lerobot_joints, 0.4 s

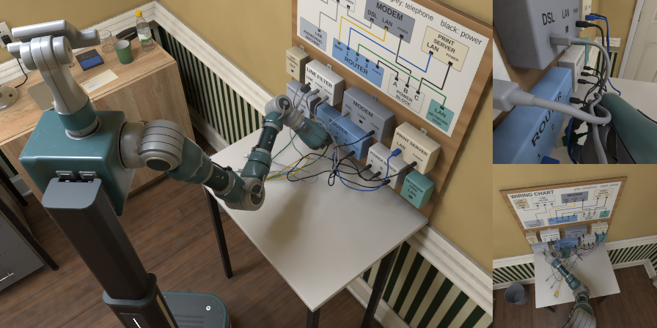R joints 11 28 15 86 -28 -98 128, 434 -594 119, 35 -49 -80, -78 -62 3, 0, tips 8 39 122, 23 57 126, 6 45 63, -10 43 56, -22 42 51. Torso joints 865. Base. Camera -627 -485 1248, 64 11 -76, 8 -99 -8
{"j1.pos": 11.1, "j2.pos": 28.3, "j3.pos": 14.6, "j4.pos": 86.4, "j5.pos": -28.2, "j6.pos": -97.9, "j7.pos": 127.9, "grip.pos": 0, "thumb_x.pos": 8.4, "thumb_y.pos": 38.6, "thumb_z.pos": 122.3, "index_x.pos": 23.2, "index_y.pos": 57.3, "index_z.pos": 125.7, "middle_x.pos": 6.2, "middle_y.pos": 45.1, "middle_z.pos": 62.7, "ring_x.pos": -10.4, "ring_y.pos": 42.7, "ring_z.pos": 55.9, "little_x.pos": -21.8, "little_y.pos": 41.9, "little_z.pos": 50.6, "t1.pos": 865.3, "forward.pos": 0.0, "left.pos": 0.0, "turn_left.pos": 0.0}

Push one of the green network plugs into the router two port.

{"j1.pos": 10.7, "j2.pos": 28.2, "j3.pos": 14.7, "j4.pos": 86.8, "j5.pos": -28.2, "j6.pos": -98.1, "j7.pos": 127.8, "grip.pos": 0, "thumb_x.pos": 15.4, "thumb_y.pos": 44.6, "thumb_z.pos": 121.3, "index_x.pos": 17.2, "index_y.pos": 48.2, "index_z.pos": 121.7, "middle_x.pos": 6.2, "middle_y.pos": 45.2, "middle_z.pos": 62.7, "ring_x.pos": -10.6, "ring_y.pos": 43.0, "ring_z.pos": 55.8, "little_x.pos": -21.4, "little_y.pos": 41.9, "little_z.pos": 50.5, "t1.pos": 865.3, "forward.pos": -0.2, "left.pos": 0.0, "turn_left.pos": 0.0}
